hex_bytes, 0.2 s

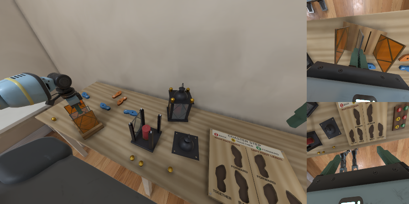R 381 187 128, 0 100 0, 92 0 -39, 110. L -446 449 439, 0 100 -1, -74 1 67, 3. Base. Head 23 40. Camera 592, 0 65 76, 100 0 0

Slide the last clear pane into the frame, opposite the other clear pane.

8008008008008008000008007FD79A800800800FF1800800800800800
